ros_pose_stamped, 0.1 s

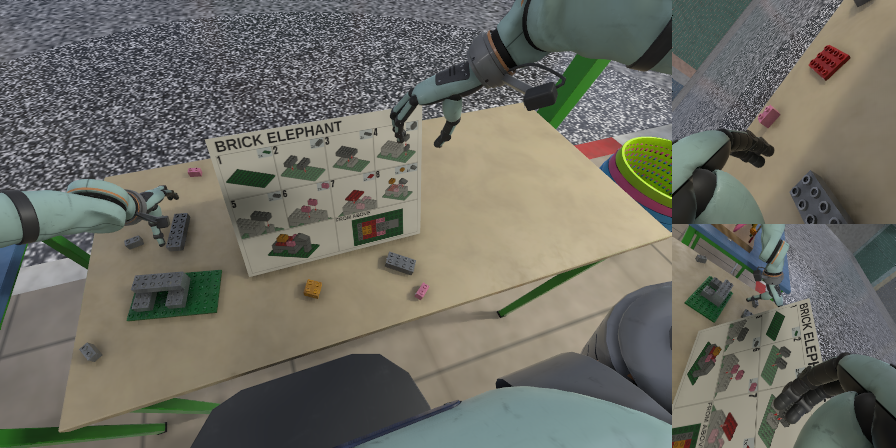R 419 -260 313, 0 0 -100, 51 86 0, 44, tips 12 11 104, 18 67 105, 3 67 105. L 574 215 60, 0 0 -100, -98 18 0, 81, tips 13 23 96, 18 -102 97, 3 -103 98. Base. Camera 116 -23 605, 53 -18 -83, -29 -96 3
right_pose: {position: {x: 0.4190, y: -0.2603, z: 0.3133}, orientation: {x: 0.263, y: 0.965, z: -0.001, w: 0.000}}
right_gripper: {position: 0.0439}
right_thumb: {thumb_x: 0.0124, thumb_y: 0.0107, thumb_z: 0.1044}
right_index: {index_x: 0.0180, index_y: 0.0675, index_z: 0.1049}
right_middle: {middle_x: 0.0032, middle_y: 0.0669, middle_z: 0.1047}
left_pose: {position: {x: 0.5743, y: 0.2155, z: 0.0602}, orientation: {x: 0.639, y: -0.770, z: -0.001, w: 0.000}}
left_gripper: {position: 0.0806}
left_thumb: {thumb_x: 0.0129, thumb_y: 0.0232, thumb_z: 0.0956}
left_index: {index_x: 0.0178, index_y: -0.1021, index_z: 0.0966}
left_middle: {middle_x: 0.0034, middle_y: -0.1028, middle_z: 0.0976}
base: {forward: 0.0000, left: 0.0000, turn_left: 0.000}

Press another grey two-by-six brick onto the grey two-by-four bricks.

right_pose: {position: {x: 0.4188, y: -0.2603, z: 0.3135}, orientation: {x: 0.263, y: 0.965, z: -0.002, w: 0.001}}
right_gripper: {position: 0.0441}
right_thumb: {thumb_x: 0.0125, thumb_y: 0.0104, thumb_z: 0.1044}
right_index: {index_x: 0.0180, index_y: 0.0677, index_z: 0.1049}
left_pose: {position: {x: 0.5742, y: 0.2155, z: 0.0602}, orientation: {x: 0.639, y: -0.769, z: 0.000, w: -0.001}}
left_thumb: {thumb_x: 0.0131, thumb_y: 0.0235, thumb_z: 0.0954}
left_index: {index_x: 0.0181, index_y: -0.1021, index_z: 0.0958}
left_middle: {middle_x: 0.0034, middle_y: -0.1019, middle_z: 0.0972}
base: {forward: 0.0001, left: -0.0001, turn_left: 0.000}
